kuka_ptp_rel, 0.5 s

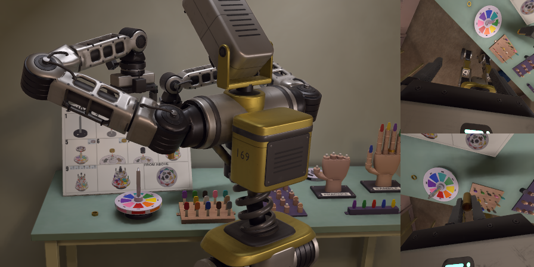R joints 101 19 -101 99 -81 81 79, 411 -29 206, -1 0 -100, -3 -100 0, 20. L joints 125 52 -91 126 123 -98 77, 295 171 365, 0 0 -100, 0 -100 0, 110. Torso joints 433. Base. Camera -931 851 774, 76 -57 -31, -59 -81 3

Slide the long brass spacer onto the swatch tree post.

R: PTP_REL {A1 -1.40, A2 -18.53, A3 2.98, A4 -19.19, A5 1.52, A6 2.76, A7 -11.84}
R: GRIP(13.2)
L: PTP_REL {A1 0.00, A2 -0.10, A3 0.00, A4 -0.05, A5 0.01, A6 0.01, A7 0.04}
